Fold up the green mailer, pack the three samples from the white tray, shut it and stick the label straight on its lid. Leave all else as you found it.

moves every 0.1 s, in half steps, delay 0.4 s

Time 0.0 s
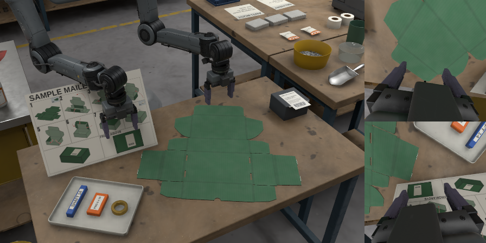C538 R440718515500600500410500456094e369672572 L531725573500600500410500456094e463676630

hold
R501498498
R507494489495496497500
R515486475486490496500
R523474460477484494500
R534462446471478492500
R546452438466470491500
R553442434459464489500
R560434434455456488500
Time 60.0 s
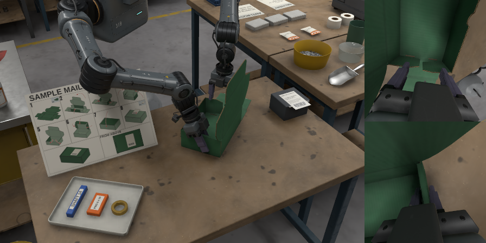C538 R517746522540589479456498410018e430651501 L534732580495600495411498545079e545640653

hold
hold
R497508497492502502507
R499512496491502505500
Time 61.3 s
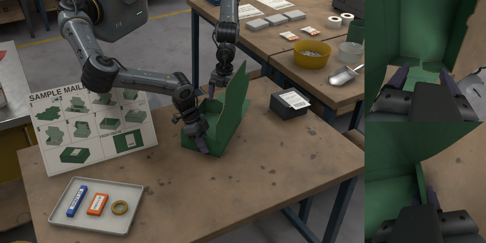C538 R516747521538589475456494410017e433650502 L534732580495600495411498545079e545639653

R499518496496502499490
R497512497
R496506495
R494502495498502499500
R494500495496502499492
R494502493496502499493
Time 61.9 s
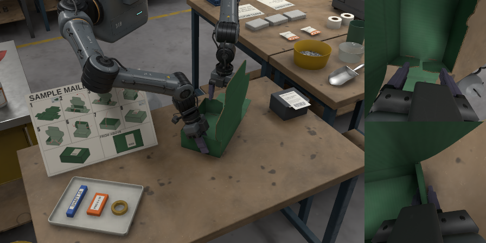C538 R516747521538589475456494410017e433650502 L534732580495600495411498545079e545640653

R498506492496500499493
R498510492494500500500
R500514492
R500518492
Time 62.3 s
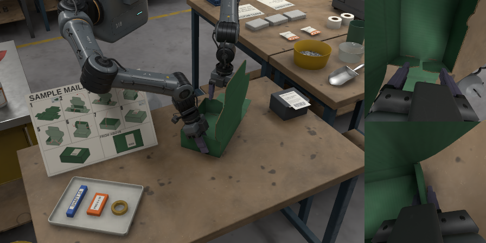C538 R516747521538589476455495411014e432650502 L534732580495600494411498545079e545640653

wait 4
R500520492494502500507
R500522492
R500524492
R499524490
R500522492496502499507
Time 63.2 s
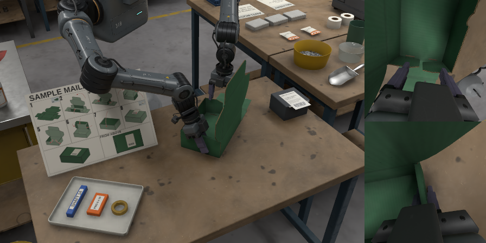C538 R516747521538589476455495411014e432651502 L534732580495600495411498545079e545640653

hold
hold
hold
hold
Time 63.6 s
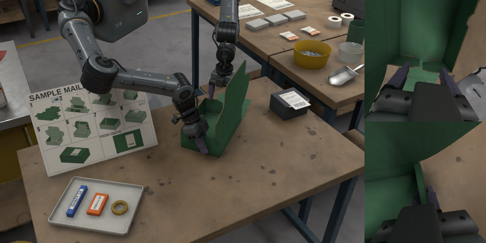C538 R516747521537590476456495411015e432651502 L534732580495600495411498545079e545640653

R500522492495502497511 L501492510502494499497e501480504
L506474519502484499466e506460513
L516472526499472498500e511472530
R500520500 L523486535500462500460e514492540
R500514500501500496500 L525496543500452500460
R499506502504500493500 L531500549502444499460
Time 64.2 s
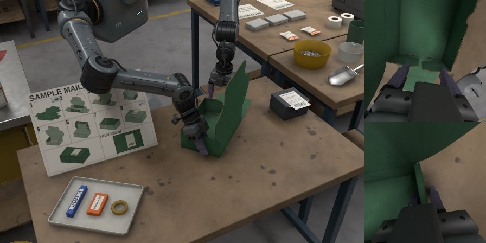C538 R516748520537589475455494411026e433651502 L534729582495600495408498540080e545635654

R497498505506500492500 L532504553502442499464
R496494507507500494500 L532506551499442498467
L530512552499442498500
L534518552500442500471e505510546
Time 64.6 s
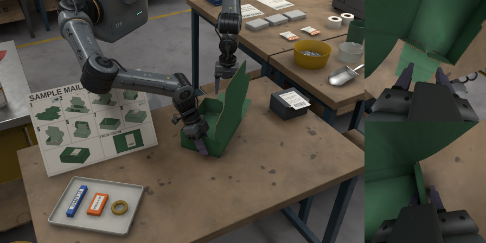C538 R516747520538589477455496411026e432651502 L540727591498600494400498505044e548635664

L534526552500440500500
L534530550501440498500
L532536551501442498500
R500500500 L532538551500442500500
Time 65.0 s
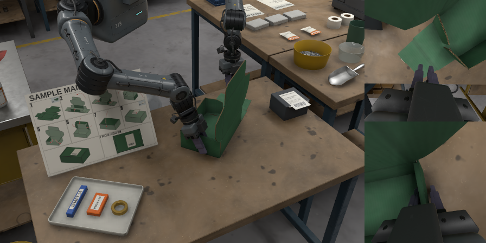C538 R515746521540589479455500411026e429651501 L548730602502600494408499461000e550638676

L532538551500444500500
L530536545499450498500
L516522526499470498500
L505508509500490500500
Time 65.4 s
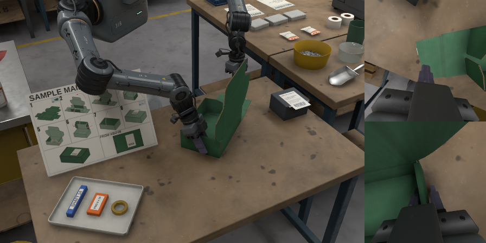C538 R515746521540589479455500411026e429651501 L555737614505600496435500424000e550643685

hold
hold
R500500500500500500473 L499512498e502496491
Re499494498 L497522497e501504489
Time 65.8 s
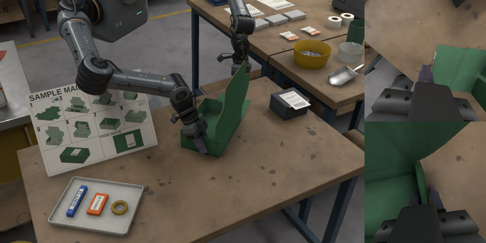C538 R516746521540589479455500411026e429651501 L559742620506600497456500410000e549646690

R499500498 L496528495
L496530495
L499528496
L499524496
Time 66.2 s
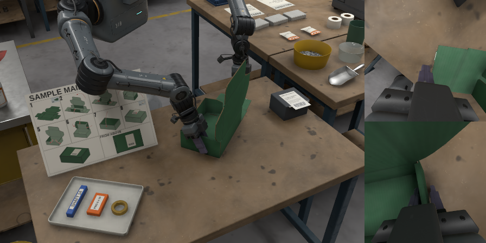C538 R516746521540589479455500411026e429650501 L559744620506600497456500410000e549646689

L494514487
L490506480
L491502484
L496498493500498500500
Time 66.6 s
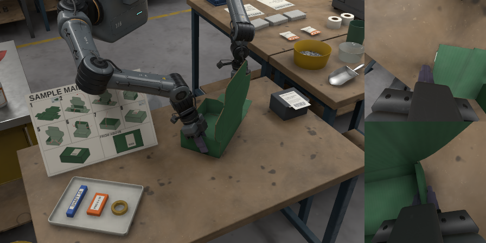C538 R516746521541589479455500411013e429650501 L559750619506600497456500410000e549650687

L497486497499498498500
L496472495498500494500
L495464491496500493500
L494458487492500494500
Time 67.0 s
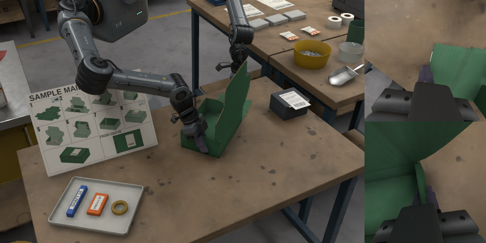C538 R516746521540589479455500411013e429650501 L557751616506600497456500410000e549651684

L492452479486500496500e502478527
L488452474480500497510e500480535
L487462470473500500506e497488545
L485476469467498501517
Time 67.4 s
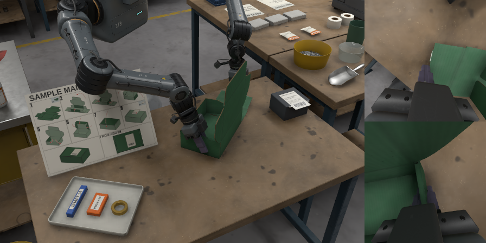C538 R515746520540589479455500411013e429650501 L557743615511599495456500410000e549648686

L486494475464498505500
L490506480464498505540
L490498482468496503540
L489480476471496500540
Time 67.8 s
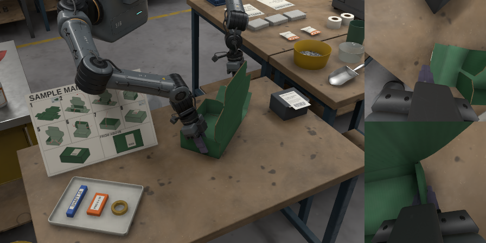C538 R515746520540589479455500411013e429650501 L554735610512597477457484411006e549645696

L483464463478496496540
L474454449486496496539
L470462434492496494500
L466476429496496493530e518498434
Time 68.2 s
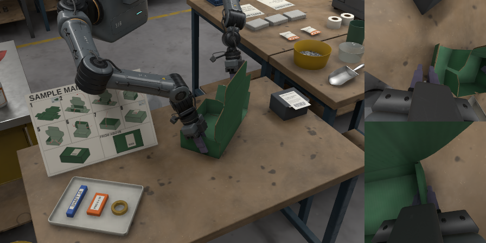C538 R515746520540589479455500411013e429650501 L552734605511588455459462417031e545649708

L466492427
L466506429498500501500
L470520436495500504500
L474526449493500504500
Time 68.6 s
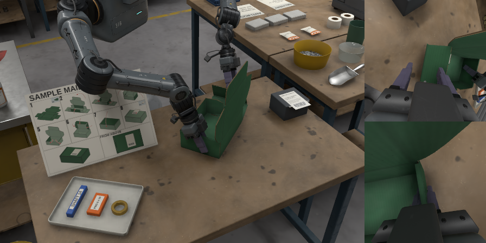C538 R515746521540589479455500411013e429650501 L545726592517584449460458418079e548649699

L486518473494500502500
hold
hold
hold
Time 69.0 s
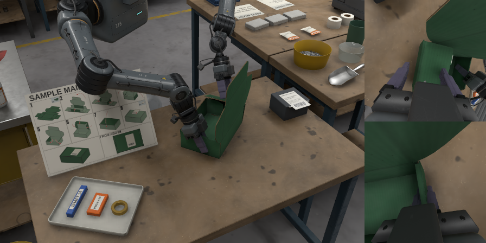C538 R516746521540589479454500411013e429650501 L539728579515583446461455420080e548652688

hold
hold
R498502501
hold
R499502502500500500500
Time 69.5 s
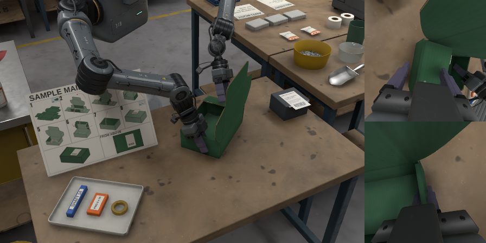C538 R516746521541589479455500411013e429650501 L538729577515582444461453421080e548655686

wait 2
L499502496498500499479
L499500490496500499470
L498500488496500499500e500498494
L498500486495500497500
L498500488495500497500
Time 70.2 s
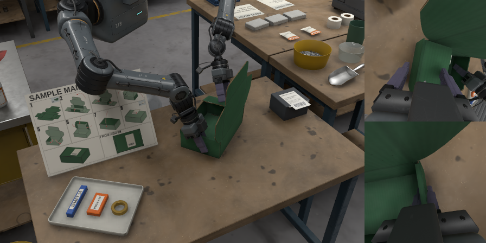C538 R515746521541589479454500411013e429650501 L538729576515581444461453421080e548655686

L500506492497500497500
L502516493508500491500
L508530498521498487500
L510534499526498484500
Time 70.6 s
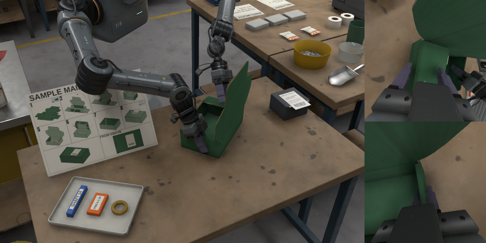C538 R516746521541589479454500411013e429650501 L537729574516579441460450423061e548655686

L511534501528498483500
L511532501528498483500
L511532501526500484500
L511532501526500484500e480518433
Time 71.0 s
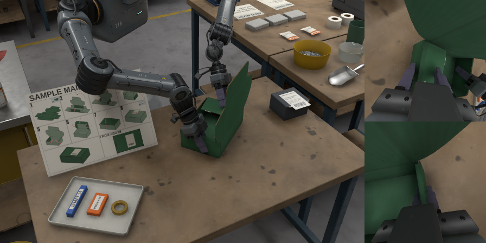C538 R516746521541589479454500411013e429650501 L539734573523584450457463418050e548656676

L509532502528498483500e475522430
L506530500529498485500
L504524499525500486460
L503516503516500491460
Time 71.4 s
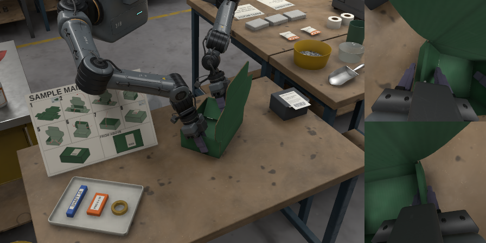C538 R516746521541589479454500411013e429650501 L541740573533588465454483413050e546656665

R498502501500498500522 L502506508505500496460
L502502508
L502500506500500500460
L504500507502498499490
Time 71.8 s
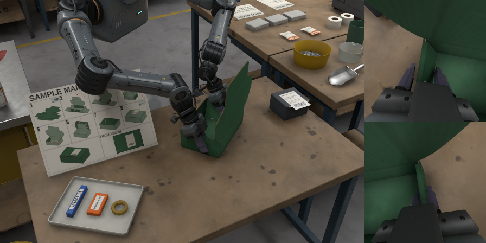C538 R516746521541589479454500411013e429650501 L542746572543589483454505412050e539659649

L505506509506498498490
L502506508506500498492
R500496500 L502502508506500498493
R495474504502502499500 L502502506506500498493
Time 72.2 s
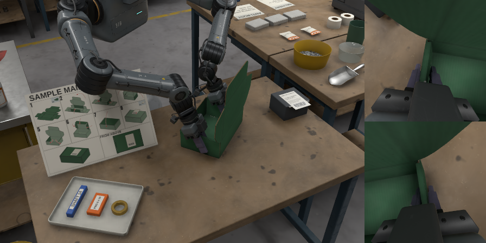C538 R515747521541589479455500411033e429650501 L543745573542589481454503411017e540659651

R487448504504502499500 L500500500504500499480
R482432503504502499500e477464486
R481430506504502499500e480458487
R483432507504502499500 L502506501
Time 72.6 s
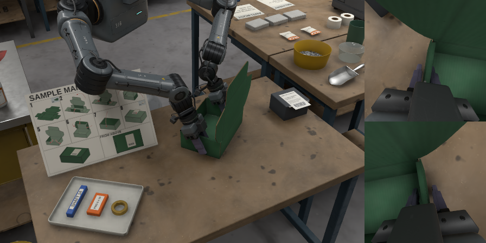C538 R515744522541589480454501411035e428649500 L543746575542589483454505411014e540659651

R487442506504502499500 L505512503505500496500
R492466502 L506514505507500496500
L506518505
hold
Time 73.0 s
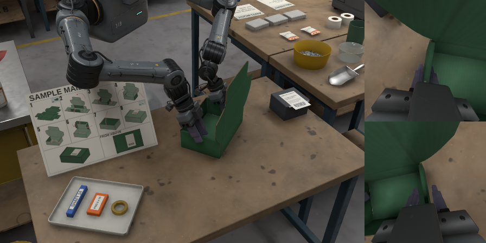C538 R511729523542589482453504412035e423642497 L543746574542589482454503411014e541660652

hold
hold
hold
hold
R499498498
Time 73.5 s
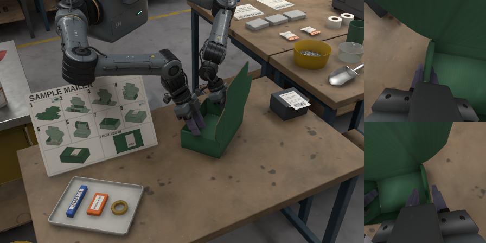C538 R510725523542589482453505412035e421640497 L543746574542589482453504412014e540660652

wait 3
R471494486500486506500 L506520505507498496507
R440492472498470515503 L506522505
R425492464497462520500 L507524504
R425490466497460520505
R425488464497462520500 L506522505507500496507
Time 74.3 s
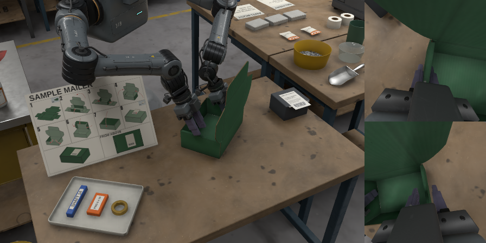C538 R508724522541590484456504410035e418639496 L543746574542589482454504411014e540660651

R423490467497462520500e445480498
R423492465497460520500 L503518503
R422492463498460521503
R422492463498462521500
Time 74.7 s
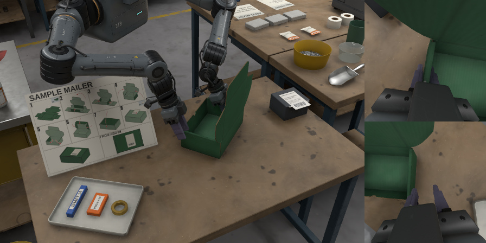C538 R493722515533594492481498402040e406637494 L544747574542589483454506411016e540660651

R422492463497462520500
R420494461497460518500
R418496458497460518503
R415502454498458515500
